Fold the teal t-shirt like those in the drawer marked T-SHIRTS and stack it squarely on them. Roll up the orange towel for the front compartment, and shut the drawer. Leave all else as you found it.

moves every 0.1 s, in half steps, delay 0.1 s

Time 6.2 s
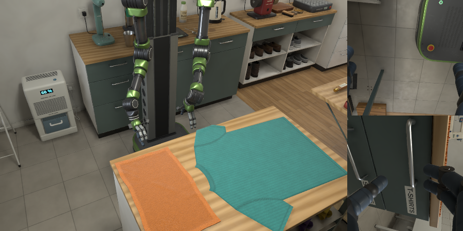C538 R463786548542534416516406469045t500469645i512531647m488531647e458699657 L529786600500600500455500589126t500575645i512426647m488426647e548700664

R500498502t500496502i500502501m500502501
hold
hold
hold
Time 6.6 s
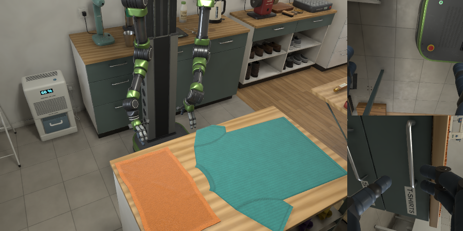C538 R463786549542534416516406470040t500471645i512528646m488528646e458699657 L529786600500600500455500589126t500575645i512426647m488426647e548700664

R499496504t500499500
hold
hold
hold
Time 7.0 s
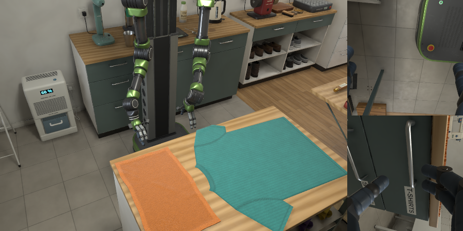C538 R463786549542534416516406470043t500469646i512529647m488529647e458699658 L529786600500600500455500589126t500575645i512426647m488426647e548700664

R509502488498500498500t500501500i500499500m500499500
R518506471496500497500
R525508458495500497500t500506498i500496499m500496499
R527510457t500503500i500497500m500497500
R528508455495500497500t500508498i500494499m500494499
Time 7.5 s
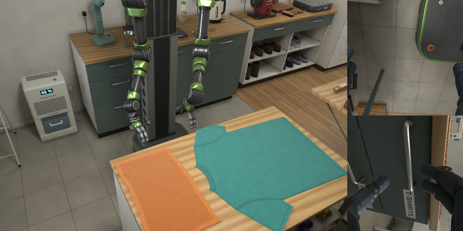C538 R465787545543532416515405471040t500471645i512528647m488528647e456699655 L529786600500600500455500589126t500575645i512426647m488426647e548700664

R527508457t500500501i500499500m500499500
R523506460496500499500
R519504465t500497501
R516502471
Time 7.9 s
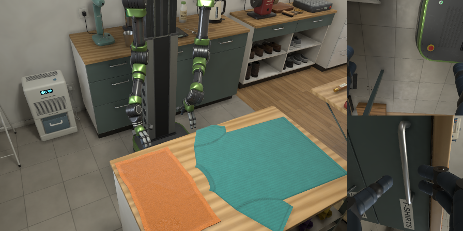C538 R470788537543530415513405473033t500474645i512525646m488525646e453701648 L529786600500600500455500589126t500575645i512426647m488426647e548700664

R516500471
R516502473
R516502473
R510500482
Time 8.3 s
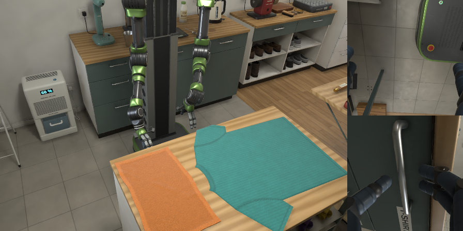C538 R472789532543529415514404474035t500473646i512525646m488525646e452701642 L529786600500600500455500589126t500575645i512426647m488426647e548700664

hold
hold
hold
R500504500t500504500i500497501m500497501
R500510500t500505499i500498500m500498500
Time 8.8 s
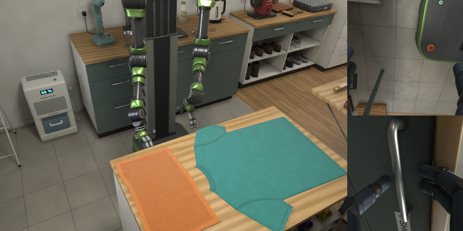C538 R473789529543530415514404474035t500473646i512526646m488526646e452702640 L529786600500600500455500589126t500575645i512426647m488426647e548700664

Rt500515495i500489497m500489497
Rt500505500i500495500m500495500
Rt500502501
Rt500500502i500498501m500498501
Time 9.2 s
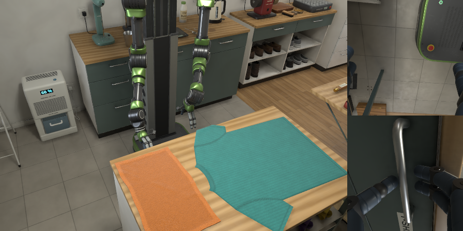C538 R473790529543529415514404474018t500483643i512518645m488518645e452702639 L529786600500600500455500589126t500575645i512426647m488426647e548700664

Rt500503501i500496501m500496501
Rt500504500i500495500m500495500
Rt500504500i500495500m500495500
Rt500505500i500495500m500495500
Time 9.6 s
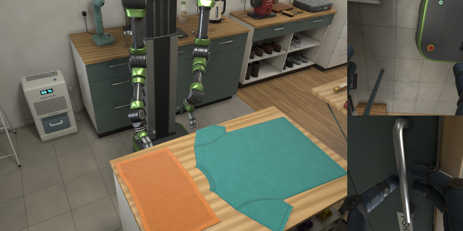C538 R473790529543530415514404474013t500485645i512515647m488515647e452702639 L529786600500600500455500589126t500575645i512426647m488426647e548700664

Ri500495500m500495500
Rt500504500i500495500m500495500
Rt500505500i500495500m500495500
Rt500499500i500495500m500495500
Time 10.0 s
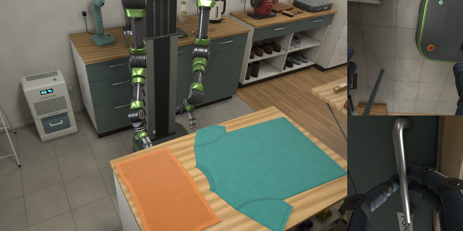C538 R473791529543530415514404474003t500489646i512510647m488510647e452702639 L529786600500600500455500589126t500575645i512426647m488426647e548700664

Rt500504499i500497499m500497499
Rt500515492i500489495m500489495
Rt500527484i500482489m500482489
Rt500530480i500479487m500479487
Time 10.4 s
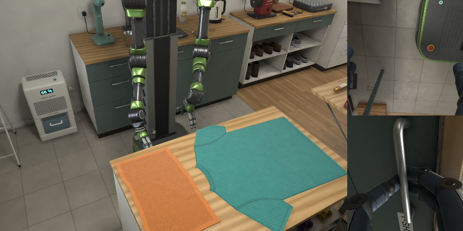C538 R474791529543530415514404474000t500492645i512504645m488504645e452702639 L529786600500600500455500589126t500575645i512426647m488426647e548700664

R499496504t500527482i500482489
Rt500526483i500483490m500482490
Ri500483490
hold
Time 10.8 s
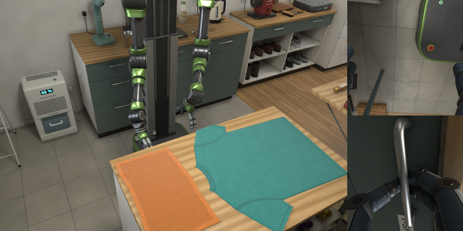C538 R474791528543530415514404474000t500495643i512500643m488501643e452702638 L529786600500600500455500589126t500575645i512426647m488426647e548700665

R495494513
R492494519
R488494526
R485494532
R481494541
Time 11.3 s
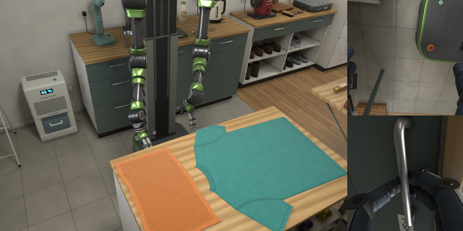C538 R474791529543529415514404474000t500495643i512501643m488501644e452702638 L529786600500600500455500589126t500575645i512426647m488426647e548700665

R475492554504500501500
R471492563506500501500
R468492567507500504500
R468492565507502504500
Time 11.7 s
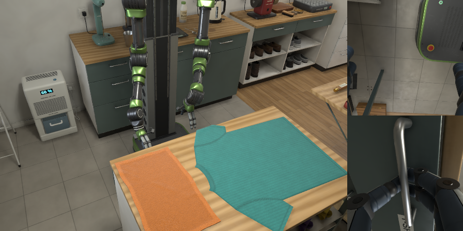C538 R471791534543531415514405473000t500495643i512500643m488500644e453701643 L529786600500600500455500589126t500575645i512426647m488426647e548700665

R470492565507502504500
R470492565507500504500
R468492567507500504500
R467490569507500504500
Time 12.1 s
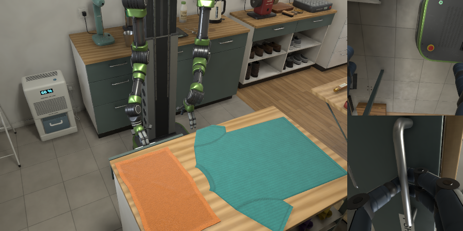C538 R466791543542535417516406468000t500495643i512500643m488500644e455700651 L529786600500600500455500589126t500575645i512426647m488426647e548700665

R469490569507500504500
R470490567507500504500
R473490560507500504500
R480490547
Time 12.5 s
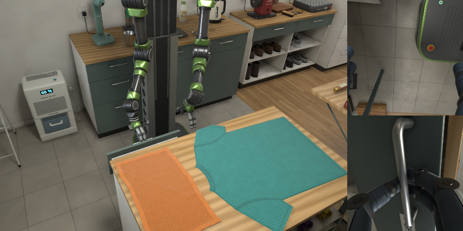C538 R462791552542540418518408465000t500495643i512500643m488500644e458699657 L529786600500600500455500589126t500575645i512426647m488426647e548700665

R487490532
hold
hold
hold
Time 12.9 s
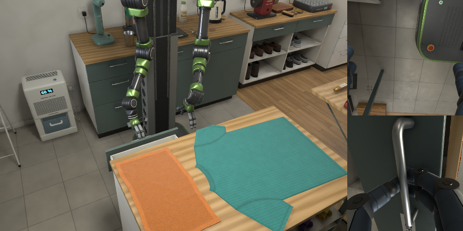C538 R459791557542542419519409463000t500495643i512500643m488500644e461698660 L529786600500600500455500589126t500575645i512426647m488426647e548700665

B499500500
B492500500
B478500500
B463500500
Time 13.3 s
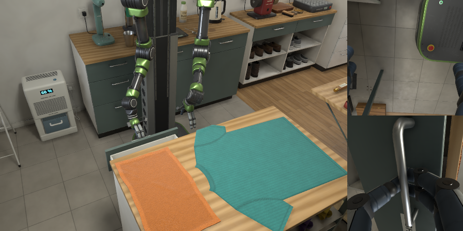C538 R459791558541542419519409463000t500495643i512500643m488500644e460698661 L528786601500600501455499589126t500575645i512426647m488426647e548700666

R493490523 B451500500
B444500500
B440500500
B442500500
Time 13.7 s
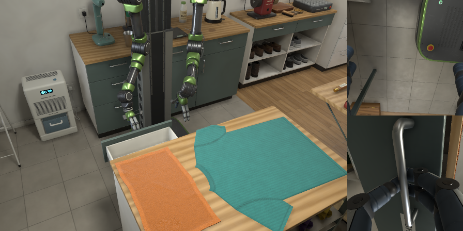C538 R449791578542541419519409463000t500495643i512500643m488500644e452698678 L518786621500600500455500589126t500575645i512426647m488426647e539700683

B449500501
B461500501
B474500500
B489500500
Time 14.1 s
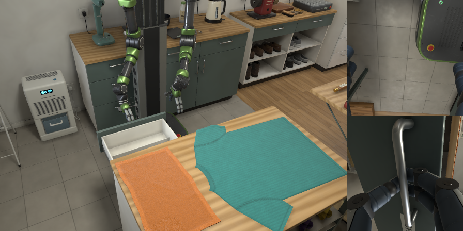C538 R439791596542541419519409463000t500495643i512500643m488500644e441698697 L509786640500600500455500589126t500575645i512426647m488426647e529700702

hold
Rt500527482
Rm500484490
hold
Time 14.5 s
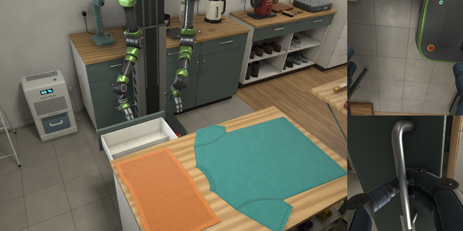C538 R439791597542542419519409462000t500496643i512499643m488499643e441698700 L509786640500600500455500589126t500575645i512426647m488426647e528700705

hold
Ri500485491
hold
hold
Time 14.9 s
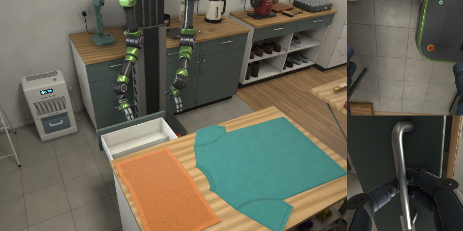C538 R439791598542542419519409463000t500495643i512499643m488499643e441698700 L509786640500600500455500589126t500575645i512426647m488426647e528700705

R502498502
R500498502
R496496501 B500502500
R494496501 B500503500
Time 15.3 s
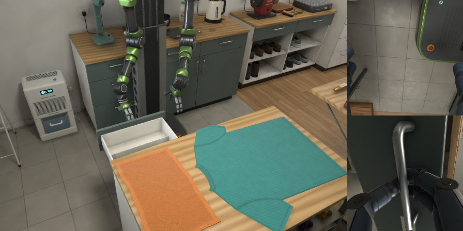C538 R439792598542542419519409463000t500496642i512499643m488499643e440698700 L509786640500600500455500589126t500575645i512426647m488426647e528700705

R490494500 B500505500
R488494500 B501506500
R484494497 B501507500
R482494496 B501508500
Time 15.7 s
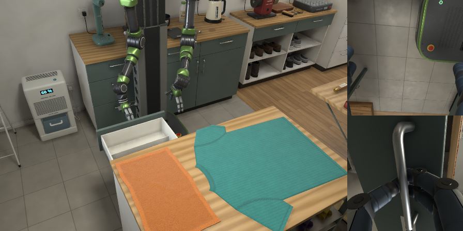C538 R439792598542542419519409463000t500497642i512499643m488499643e443698700 L511786641500600500455500589126t500575645i512426647m488426647e530700706

R479494494 B500509500
R477496493 B500511500
R475496493 B501512500
R471494492 B501513500
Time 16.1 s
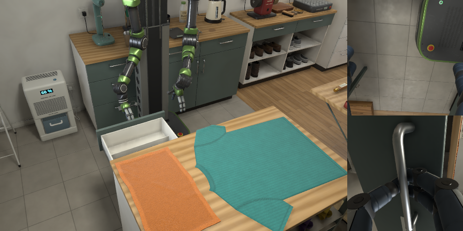C538 R440792598542542419519409463000t500497642i512499643m488499643e447699699 L514786643500600500455500589126t500575645i512426647m488426647e533700707

R469494492 B501513500
R468494489500500500500 B500514500
R466494489 B501515500
R464494488 B501515500
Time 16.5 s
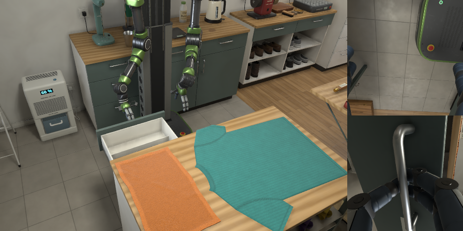C538 R440792598542542419519409463000t500497642i512499643m488499643e452700697 L520786645500600500455500589126t500575645i512426647m488426647e538700709

R464496488 B501516500
R462496486 B501516500
R460494486 B501517500
R460494486 B501517500
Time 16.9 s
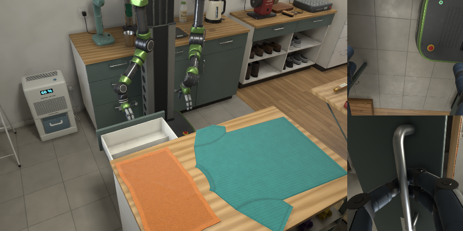C538 R440792598542541419519409463000t500497642i512499643m488499643e457701695 L526786648500600500455500589126t500575645i512426647m488426647e545700712

R458494485 B501517500
R458496485 B501517500
R458496485 B501517500
R460494486 B500517500
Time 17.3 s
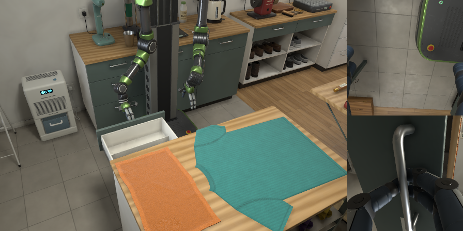C538 R440792598542541419518409463000t500497642i512499643m488499643e461701692 L533786651500600500455500589126t500575645i512426647m488426647e551700715

R460494486 B500516500
R460494486 B501516500
R462496488 B501516500
R462494488 B501515500
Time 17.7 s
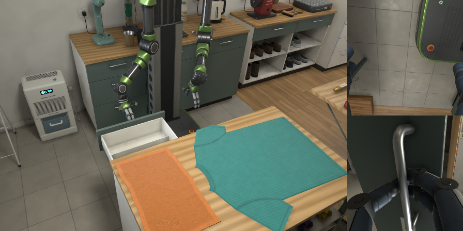C538 R440792598542541419518409463000t500497642i512499643m488499643e464702690 L539786654500600500455500589126t500575645i512426647m488426647e558700718

R466494489 B501514500
R466494489 B501513500
R468496489 B501513500
R469494490 B500512500
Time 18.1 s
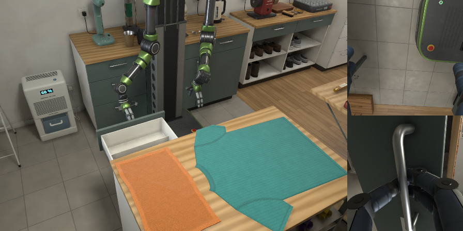C538 R440792598542542419519409463000t500497642i512499643m488499643e466702689 L545786656500600500455500589126t500575645i512426647m488426647e564700720

R473494490 B500511500
R475494493 B500509500
R477496495 B501508500
R478496496 B501507500
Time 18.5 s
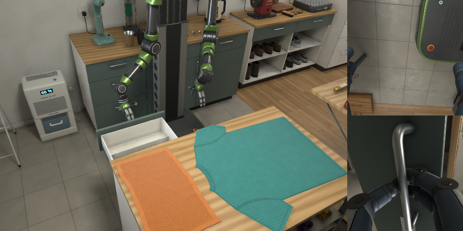C538 R440792598542542419519409463000t500497642i512499643m488499643e467702687 L549786658500600500455500589126t500575645i512426647m488426647e568700723

R482494496 B501506500
R486494497 B500505500
R490494498 B500503500
B500502500
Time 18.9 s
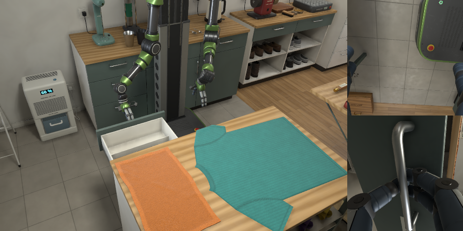C538 R439792597542542419519409463000t500497642i512499643m488499643e468701686 L551786659500600500455500589126t500575645i512426647m488426647e570700723

hold
R496494501
hold
hold
Rt500519488i500489494m500489494
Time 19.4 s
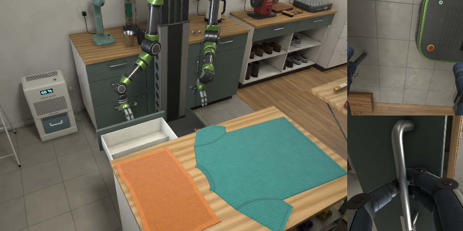C538 R439792597542542419518409463000t500497642i512499643m488499643e468701686 L552786659500600500455500589126t500575645i512426647m488426647e571700724

Rt500513492i500494497m500494496
Rt500507496i500499499m500499499
Rt500502499i500503501m500503501
R499496504t500497502i500507503m500507503
Rt500497501
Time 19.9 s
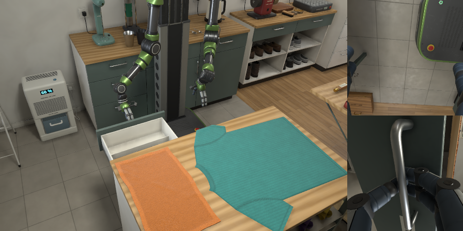C538 R439791597542542419519409463000t500495643i512502644m488502644e468701686 L552786659500600500455500589126t500575645i512426647m488426647e571700724

Rt500509494i500496497m500496497
Rt500522486i500484491m500484491
Rt500527482i500479488m500479488
R499496506t500524483i500483490m500483490
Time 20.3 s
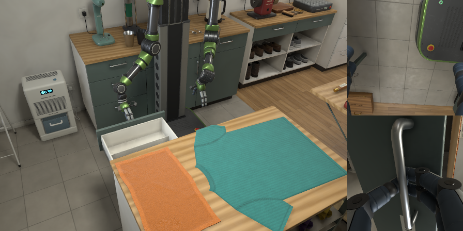C538 R439792597542542419519409463000t500496642i512501643m488501643e468701686 L552786659500600500455500589126t500575645i512426647m488426647e571700724

R492494521
R484494536502500502500t500517489i500490494m500490494
R480494549504502503500t500522484i500485491m500485491
R476492558505502503500
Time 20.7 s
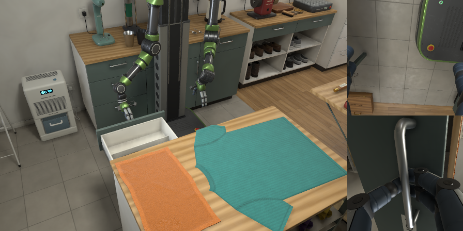C538 R438792599542542420519409462000t500497641i512501643m488501643e468701686 L552786659500600500455500589126t500575645i512426647m488426647e571700724

R474492564505502503500t500523485
R474492564i500484491m500483491
R475492562504500503500
R475492560504500503500t500524484i500483490m500483490
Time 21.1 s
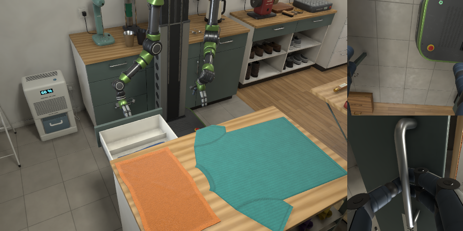C538 R434792607540545420520411460000t500497642i512500643m488500643e470702689 L552786659500600500455500589126t500575645i512426647m488426647e571700724

R481492551504500503500
R485492542504500503500i500483490m500483490
R489492534504500501500
R489492532504500501500
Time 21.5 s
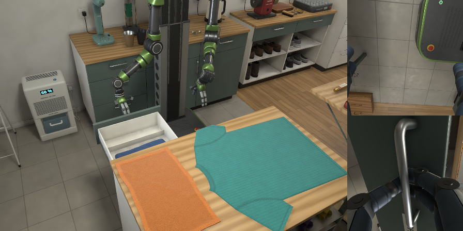C538 R431792613540547421522412458000t500497642i512500643m488500644e471702691 L552786659500600500455500589126t500575645i512426647m488426647e571700724

R489492532
R489492532
R489492532502500502500
R491492533
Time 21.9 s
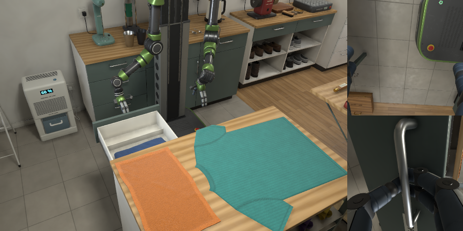C538 R429792616540548422522412457000t500497642i512500643m488500644e472702691 L552786659500600500455500589126t500575645i512426647m488426647e571700724

R491492533504500503500
R491492531
R493492525
hold
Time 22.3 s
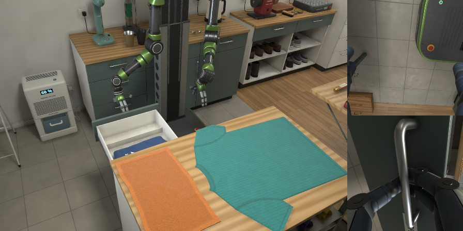C538 R427792619539550422523413456000t500497642i512500643m488500644e472702692 L552786659500600500455500589126t500575645i512426647m488426647e571700724

R499492516
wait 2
R496492518
R495492523502500500500
R492492529
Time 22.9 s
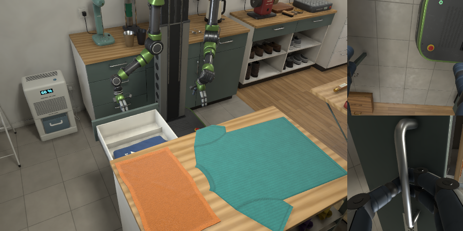C538 R427792620539550423523413456000t500497642i512500643m488500644e473702692 L552786659500600500455500589126t500575645i512426647m488426647e571700724

R491492531
R491492531502500500500
R492492529
hold
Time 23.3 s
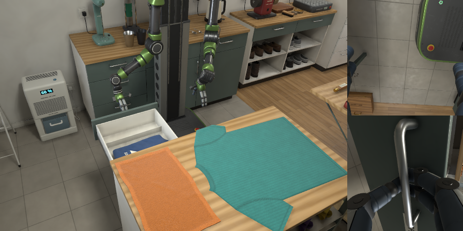C538 R426792623539550423523414455000t500497642i512500643m488500644e473702692 L552786659500600500455500589126t500575645i512426647m488426647e571700724

R496492520502500500500
R499492514
hold
hold
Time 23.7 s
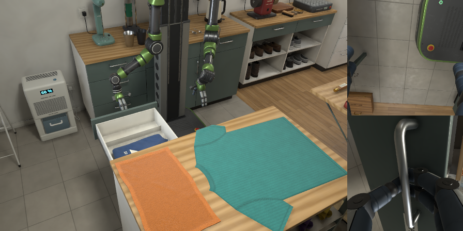C538 R425792624539551423523414454000t500497642i512500643m488500644e473702692 L552786659500600500455500589126t500575645i512426647m488426647e571700724

R498492520
R495492525
R491492531502500500500
R489492532
R489494532502500502500
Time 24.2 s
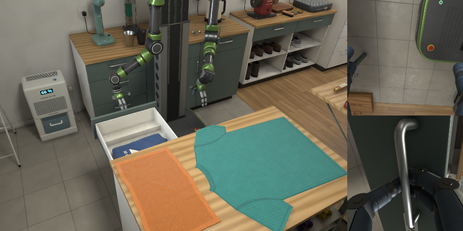C538 R424792625539551424523414454000t500497642i512500643m488500644e473702692 L552786659500600500455500589126t500575645i512426647m488426647e571700724

R491494533502500502500
hold
R495492522t500524484
hold
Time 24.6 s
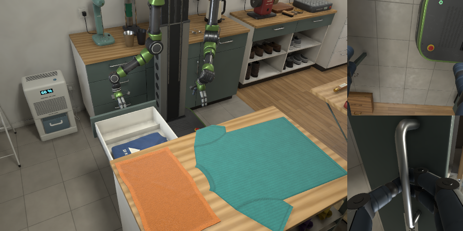C538 R423792629538552424524415453000t500497642i512500643m488500644e473702692 L552786659500600500455500589126t500575645i512426647m488426647e571700724

hold
R500492512
hold
R499492516
R495492522
R492492527
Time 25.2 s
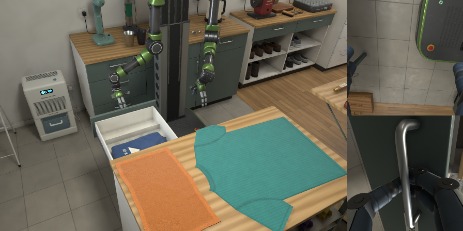C538 R423792629538553424524415453000t500497642i512500643m488500644e473702692 L552786659500600500455500589126t500575645i512426647m488426647e571700724

R490492531
R489492532
R489492534
R491492531
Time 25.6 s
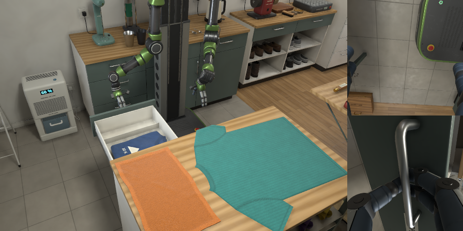C538 R421792632538553424524415453000t500497642i512500643m488501644e473702692 L552786659500600500455500589126t500575645i512426647m488426647e571700724

hold
hold
hold
hold
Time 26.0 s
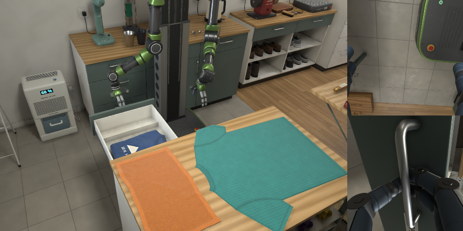C538 R420792634538553424524415453000t500497642i512500643m488500644e472702692 L552786659500600500455500589126t500575645i512426647m488426647e571700724

R496492518
R493492525
R492492529
R491492531
R491492531
